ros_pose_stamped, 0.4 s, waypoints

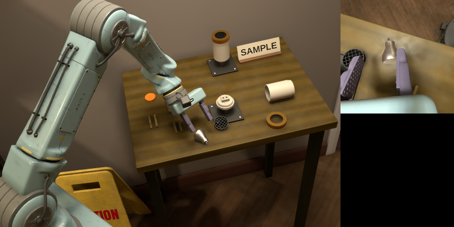R 536 -73 61, -15 -65 -74, -98 22 1, 53. Camera -33 -602 922, 48 51 -71, 63 -77 -13
pose: {position: {x: 0.5360, y: -0.0725, z: 0.0610}, orientation: {x: 0.585, y: -0.727, z: 0.221, w: 0.283}}
gripper: {position: 0.0531}

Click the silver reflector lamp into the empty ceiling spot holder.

pose: {position: {x: 0.5329, y: -0.0704, z: 0.0259}, orientation: {x: 0.593, y: -0.722, z: 0.222, w: 0.278}}
gripper: {position: 0.0471}
